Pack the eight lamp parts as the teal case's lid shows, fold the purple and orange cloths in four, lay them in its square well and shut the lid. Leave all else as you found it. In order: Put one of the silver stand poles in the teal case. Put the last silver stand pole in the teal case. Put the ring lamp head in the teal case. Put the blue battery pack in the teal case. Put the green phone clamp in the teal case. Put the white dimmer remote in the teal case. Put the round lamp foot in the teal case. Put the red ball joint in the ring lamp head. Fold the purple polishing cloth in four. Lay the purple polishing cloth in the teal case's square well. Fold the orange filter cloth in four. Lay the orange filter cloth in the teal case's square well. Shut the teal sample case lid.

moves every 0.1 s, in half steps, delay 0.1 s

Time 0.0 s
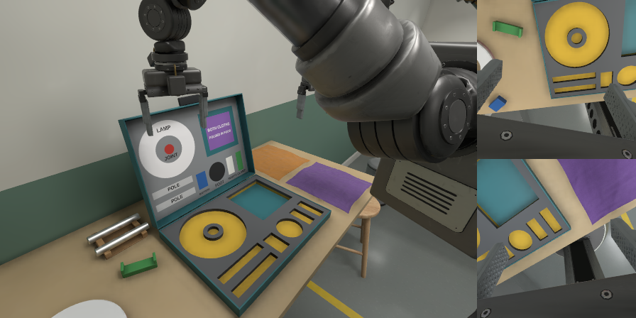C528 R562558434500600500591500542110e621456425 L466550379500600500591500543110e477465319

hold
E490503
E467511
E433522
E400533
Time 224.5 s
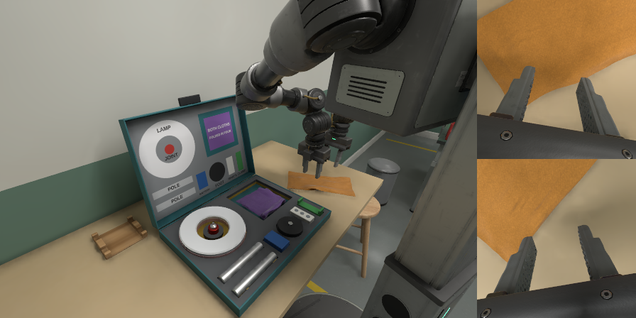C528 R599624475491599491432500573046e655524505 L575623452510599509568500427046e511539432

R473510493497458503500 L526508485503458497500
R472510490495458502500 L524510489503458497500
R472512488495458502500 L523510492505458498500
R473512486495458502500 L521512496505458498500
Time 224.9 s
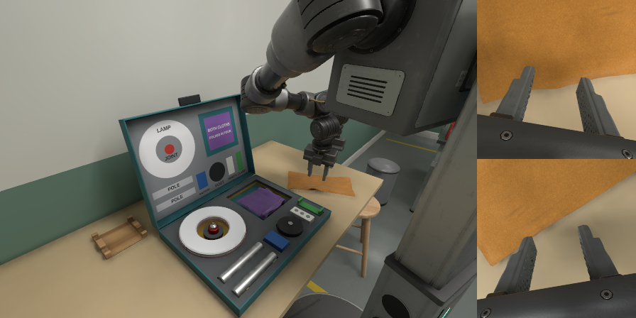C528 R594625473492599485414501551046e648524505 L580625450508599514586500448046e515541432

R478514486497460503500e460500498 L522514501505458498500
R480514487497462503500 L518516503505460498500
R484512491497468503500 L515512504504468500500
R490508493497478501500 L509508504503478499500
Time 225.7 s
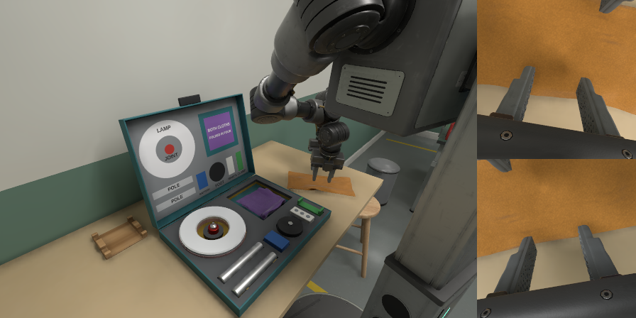C528 R589629470497598479402501520046e638525503 L585628450504598520598500480046e522548429

hold
hold
R502512494500504500500 L500512496500502500500
R504522491500506500500 L501522494500506500500
R504532491 L501532494
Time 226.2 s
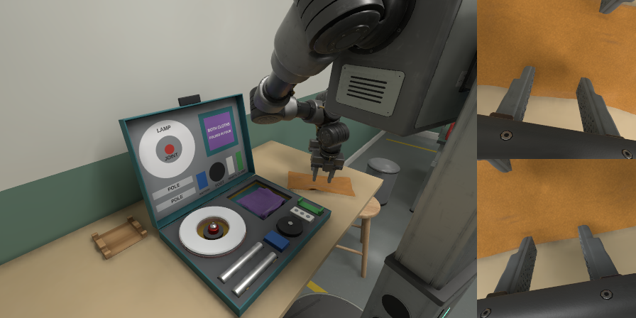C528 R589630470496598479402501521046e638526503 L585630450504598520598500479046e522548429

R502530496 L501530498
R501526498 L500526500
R500518500 L500518500
R500512500 L501512498
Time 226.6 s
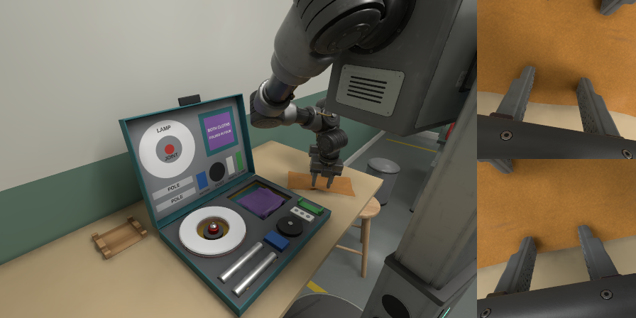C528 R590635469496598479403501522046e638530502 L585635450505598520597500477046e522551427

R500506500500502500496 L499508497500500500496
R497504501 L498504499
R497504501500500500493 L496502500500500500496
R496504500 L495502502
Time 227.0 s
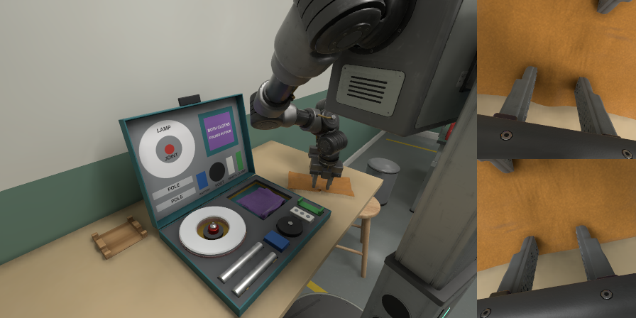C528 R589636469496598480403500523037e638531501 L585636449505598520597500477038e522551426

R496504500500500500497 L493502501500500500496
R495504502 L493502501
R495504502500500500495 L493502501500500500496
R495504502 L494502504
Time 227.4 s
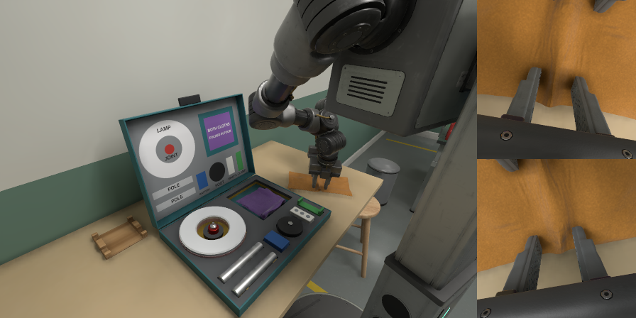C528 R589636469495598480403500523030e637531501 L584636449505598520597500477030e521551426

R495504502500500500496 L492502503499500502495
R495504502
R493504501500500500496 L493502501500500500496e498494504
R493504501 L493502501
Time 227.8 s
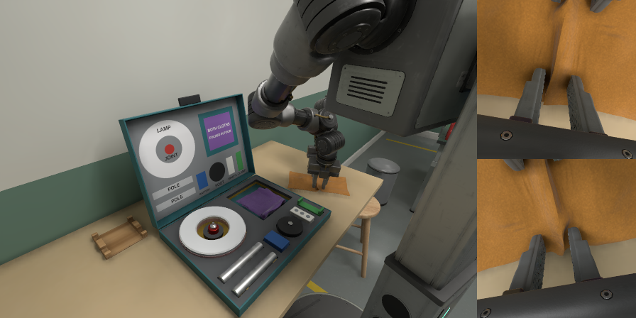C528 R588636469496598480403500523022e637531501 L583636450505598520597500477022e520551426

R492504503500500500495 L493502501500500500496
L493502501
R495504502500500500496 L493502501499500502496
R495504502 L492502503
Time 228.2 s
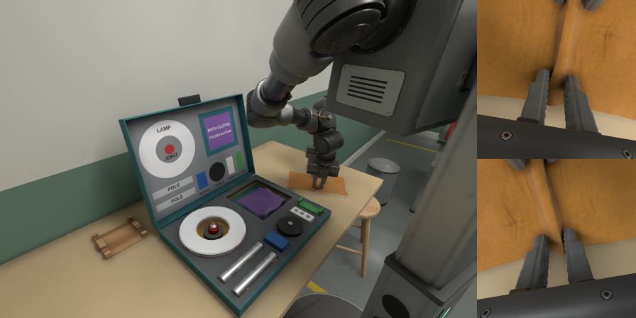C528 R587636469496598479403500523015e636531501 L582636450505598520597500477014e519550427

R492504503500500500493 L492502503500500500493
R492504503500500500493 L490502502500500500493
R492504503 L490502502500500500495
R492504503500500500495 L491502501500500500495
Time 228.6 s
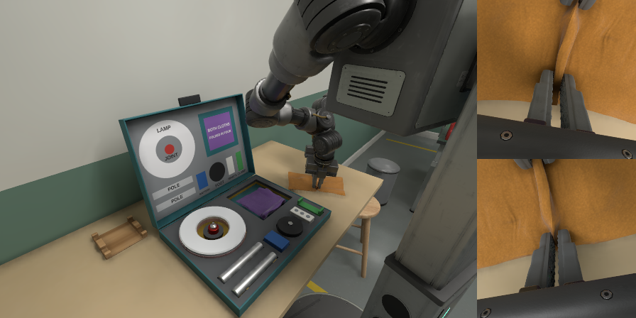C528 R586636470496598479403501523006e634531501 L581636450505598520597500477009e518550427

R492504503 L493504501
hold
hold
hold
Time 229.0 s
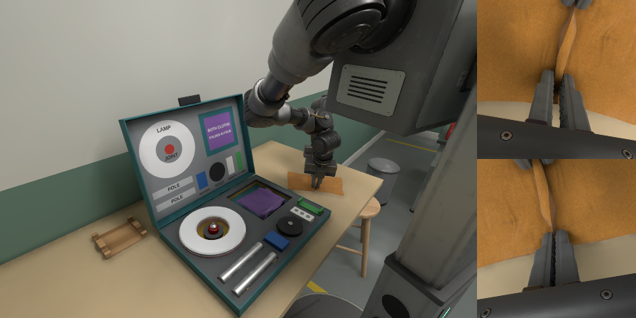C528 R584636470496598479403501523002e633531500 L580636451505598520597500477009e517550426

R499500502 L497498501
R499492502 L497490501
R499478502 L497476501
R499464502 L500464500
R500456500 L501458498
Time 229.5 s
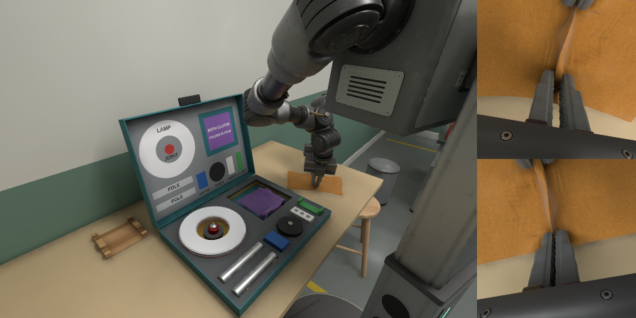C528 R584633470496598479403501523002e634529501 L579632451505598520597500477008e517549427

R500456500 L501458498
R501466498 L500466500
R500478500 L500476500
hold
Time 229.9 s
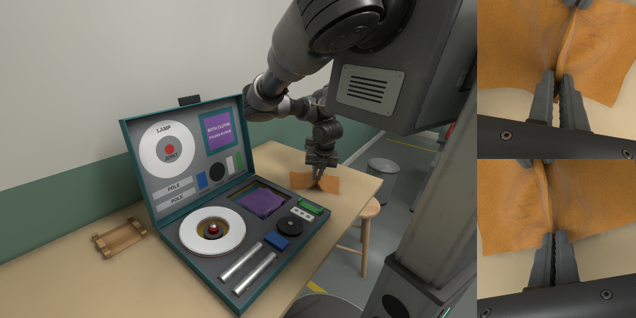C528 R584627470496598479403500523002e635525503 L580626451505598520597500477008e516547429

R500496500
hold
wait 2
L500506500
L500512500500500500532
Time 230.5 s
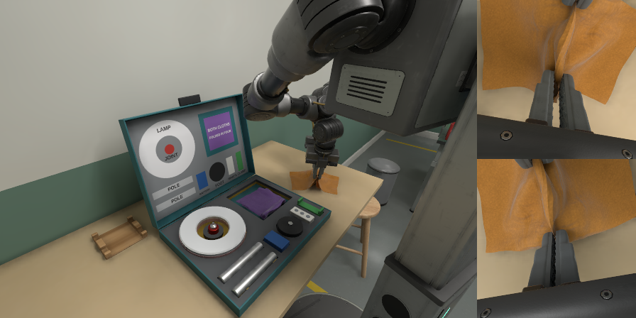C528 R584626470496598479403501523002e635524503 L580625451505598520597500477008e517546429

L498516499
L498516499
L500514500
L500510500
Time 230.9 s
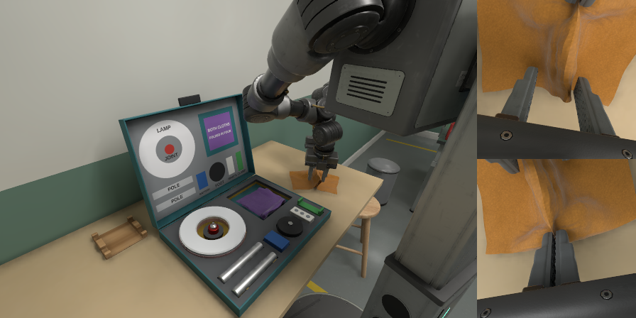C528 R584626470496598479403501523002e635524503 L579628451505598520597500477040e517547428

L500506500
L500502500
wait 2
L505504498
L510508498
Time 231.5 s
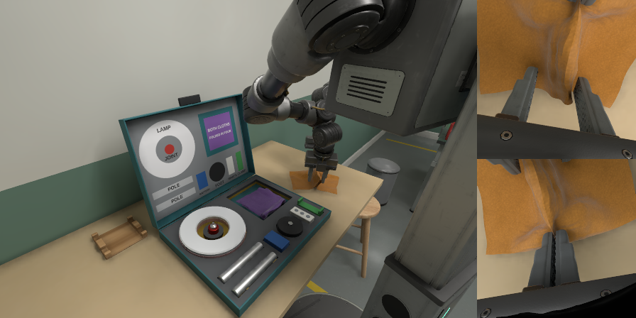C528 R584626470496598479403501523002e635524503 L580629451505598520597500477040e517548428

L510510498e512500503
L507510499500500500488
hold
L498504499500500500476
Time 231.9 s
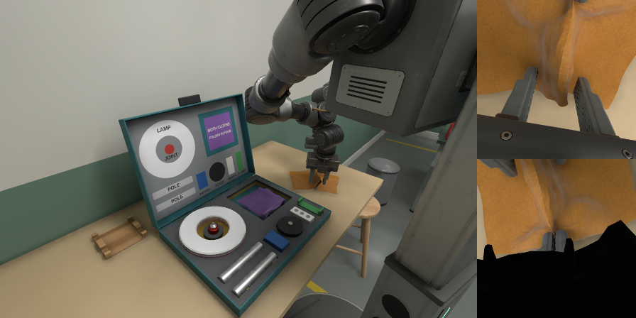C528 R584626470496598479403501523002e635524503 L581631450505598520597500477040e518548428

L496500500
L496500500500500500492
L497500501500500500492
L497500501500500500495
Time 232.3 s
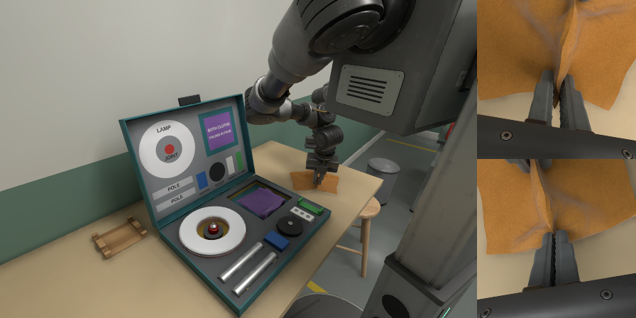C528 R584626470496598479403501523002e635524503 L581631450505598520597500477005e518548428

hold
hold
hold
hold
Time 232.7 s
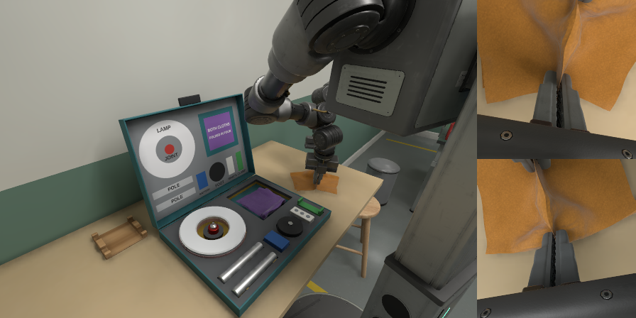C528 R584626470496598479403501523002e635524503 L580631451505598520597500477003e518548428

hold
R500492500501502498500e494486504 L497490501
R498480499e491480505 L496478500499502497500
R496460500501506494500 L491456501498506495500
R494444498498510490500 L487440499498510490500
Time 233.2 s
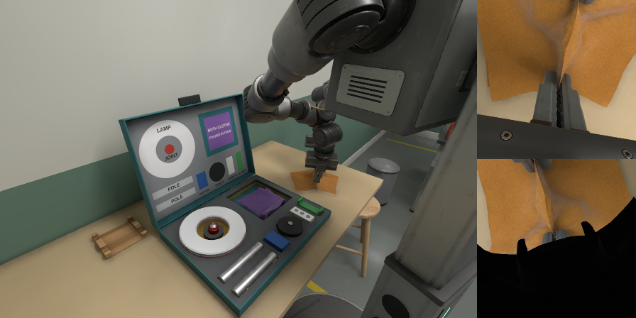C528 R584623470497598480403502524002e634521504 L580628451507598520597498475003e515546429

R492428494496516489500 L479424498498516490500e450442526
R488420488495522491500 L471418496498522490500e443412536
R481420479497530492500 L460418487496530494500e433400534
R474428469499534493500 L450426479496534494500e425416513
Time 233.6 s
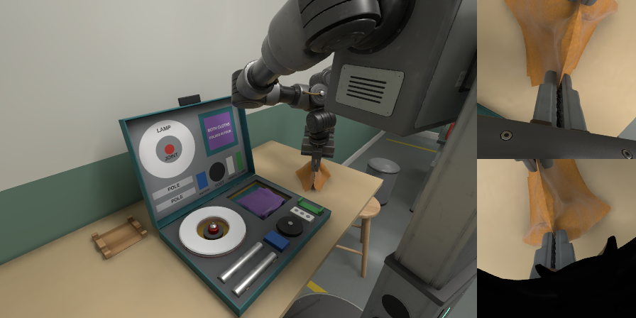C528 R582610469500597478406508535002e632515506 L576615450514597518594493465003e508538432

R462444456498536495500 L439442465495538496500
R454458445496536494500 L431458457496536494500
R447472436496534494500 L426472449496534494500
R444482432496530494500 L425482446496530494500
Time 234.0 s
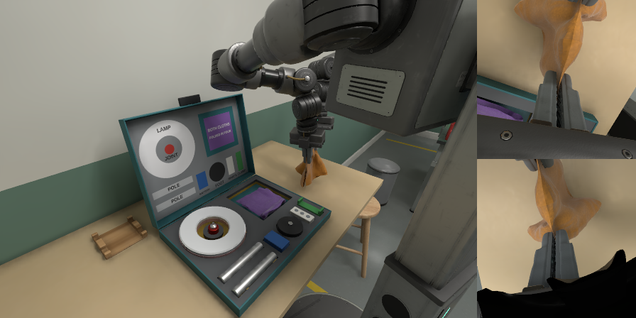C528 R575600461498597477417512555002e627511506 L564604444521597511583489445003e493525432

R442488432497524497500 L429488443495526496500
R440490431497520497500 L432490440495520496500
R439494430496512498500e424506465 L434494437497512497500
R439498430496506498500 L435498433496506498500
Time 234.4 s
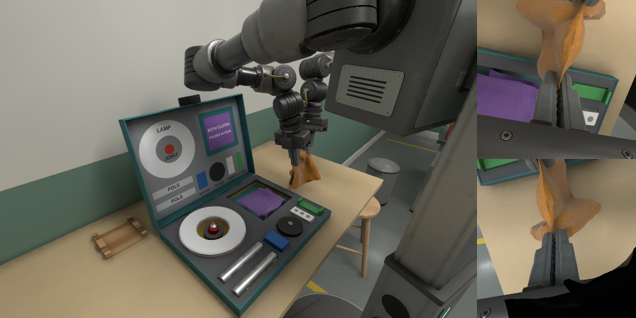C528 R564598448497597475427515567002e614513501 L551602433525597506573485433003e476523422

R436500431496502498500 L436500431496502498500
R439500428497502497500 L439500430e436496425
R441502429 L441502429497500497500e438494417
R444502428498500499500 L444504428e441492414
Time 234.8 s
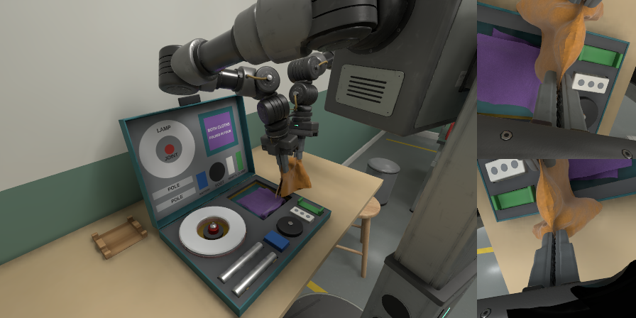C528 R553598434499596473429518568002e599514493 L539602420526596504571483432003e464522408

R448504434498500499500 L449504432e449496415
R456502440 L456504440498500499500
R469504456 L469502456
R481502472 L481502472
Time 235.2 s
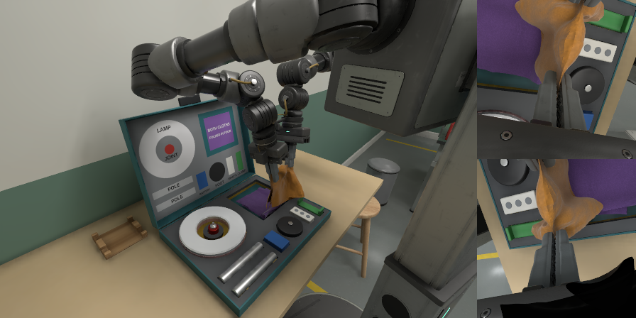C528 R543598422500596472429519568002e587516483 L529603408527596503571482432003e454522392

R491502490 L492500488
R499500497
hold
hold
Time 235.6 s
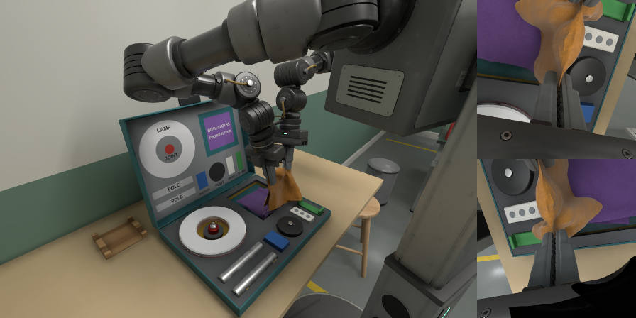C528 R542599420499596472429519568002e584517479 L528603405527596502571481432003e451521387

hold
hold
hold
hold
R506500496497500497500 L507500494497500497500
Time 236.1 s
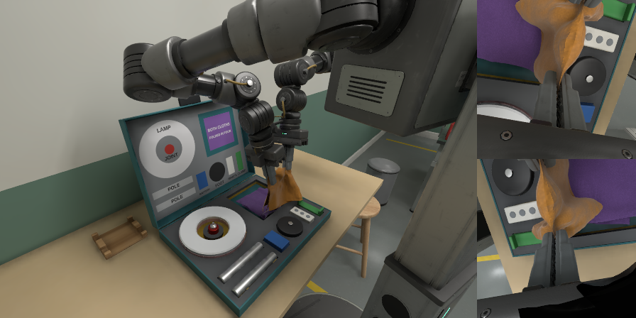C528 R541599420499596472429519568002e584517479 L528603405527596502571481432003e451521387

R514502488494500493500 L514502487496500494500
R525510476491500490500 L525506476491500490500
R533518469490500489500 L532510470490500489500
R530532471490500489500 L529524473490500489500
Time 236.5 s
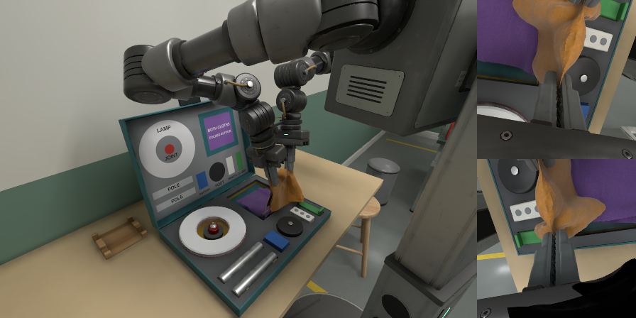C528 R544600417504595469430525567002e585520479 L531603402532595499570476433003e452524386

R520542483492500492500 L519534482492500492500
R503540499497500497500 L501536498497502497500
R486528513503500503500 L486528513502500501500
R468514528506500507500 L471514527507500505500
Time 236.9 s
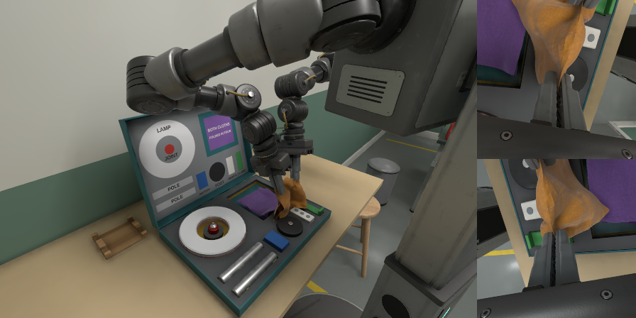C528 R548606414508593465431531566002e586524477 L534608400535593495569470434003e453528384

R461504535509500510500 L463506536509500510500
R458500543509500510500 L456504542509500510500
R458502543509500510500 L456506542509500510500
R457506545509500508500e490480498 L459510539509500510500
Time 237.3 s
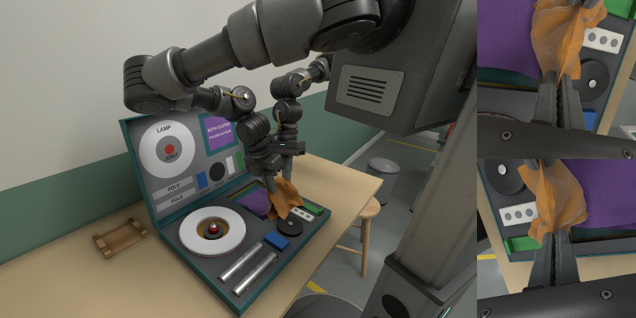C528 R541608420503595469430524567002e585523477 L527611406531595499570476433003e452526383

R457512540509500508500 L462510538509500510500
R457520538509500508500 L463514534509500508500
R461528535509500510500 L468518530509500508500e497496497
R463534534509500510500 L471524527509500508500
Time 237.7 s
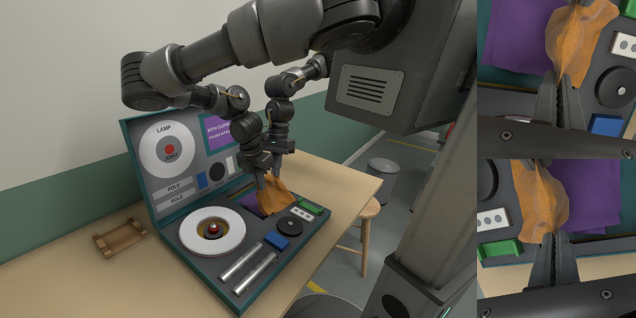C528 R533610428498597474428517568002e583520476 L520613413525597504572484432003e451525382

R469538532508502508500 L474528526508500508500
R470540530508502508500 L475530524508500508500
R470542529508500508500 L475534524508500508500
R474544526508500508500 L478536521508500508500
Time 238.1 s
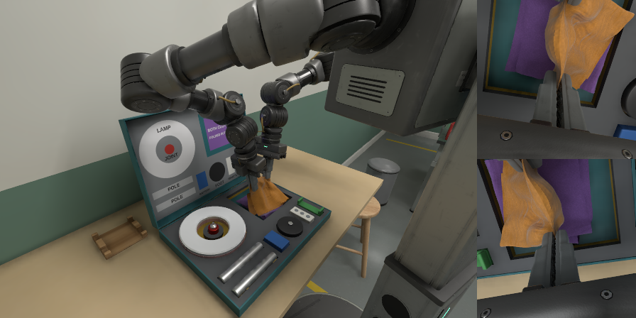C528 R527617434493597479428509569002e581523473 L514618418521597509572491431003e451526382

R477548523506500507500 L481538520506500507500
R479548524506500507500 L481540518506500507500
R481548520506500507500 L482542516
R486536513 L488536512503500503500
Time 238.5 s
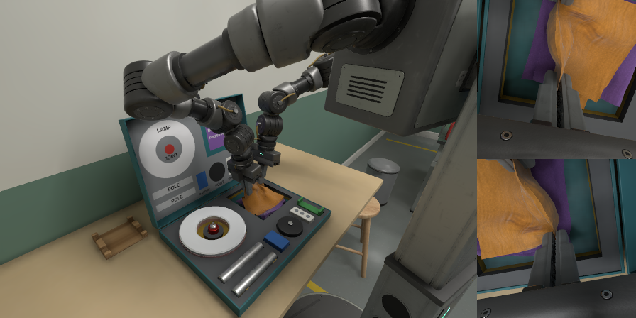C528 R521627439488598483427503569002e580529468 L510626422515598514573498431003e453531381

R492526508 L492524508503500503500
R496512505502500501500 L497512503
R499506502 L500504500
hold
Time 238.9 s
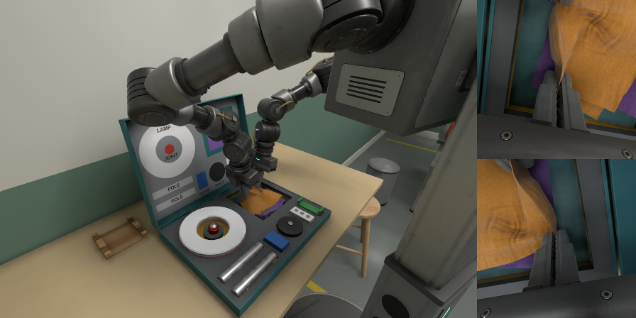C528 R520631441486598484428501569002e580531466 L508630424514598515573500431003e454533380

hold
hold
R499500502500500500514 L497500503500500500513
R496500505 L496502505
R496498505 L492500508
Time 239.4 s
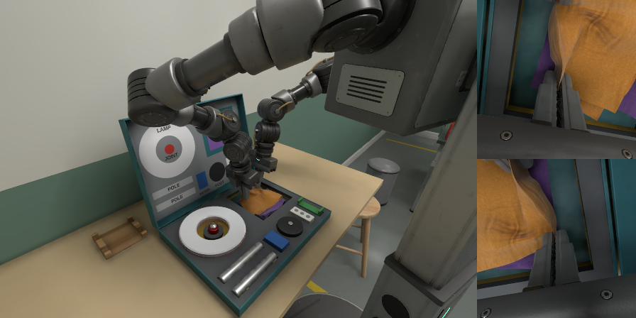C528 R520631441486598485427501569002e580531466 L508631424514598515573500431005e454533380

R494496504 L492500508
R497494503 L489496510
R496490505 L489494510
R496486505 L487484514
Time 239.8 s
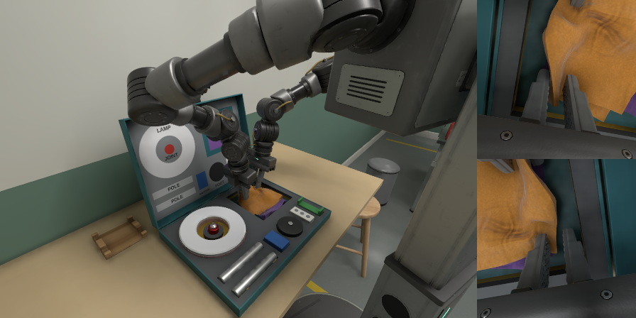C528 R519631442486598485427501569016e579530465 L507631425514598515573500431016e454532381

R493480506 L487478514
R493474506 L488470512
R496466505 L490464509e487470505
R502460501 L496458505
